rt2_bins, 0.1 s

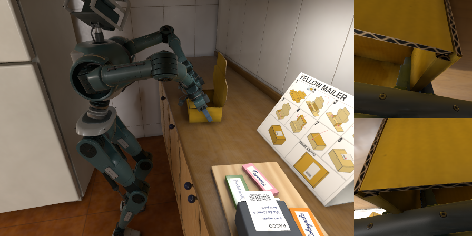R 522 -111 23, 49 -11 -86, -1 99 -13, 22. L 524 120 30, 51 0 -86, -1 100 0, 9. Base. Camera 368 -1049 552, 0 87 -49, 100 -1 -2

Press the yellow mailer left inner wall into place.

0 128 128 128 128 128 128 206 128 128 128 128 128 128 255 128 128 128
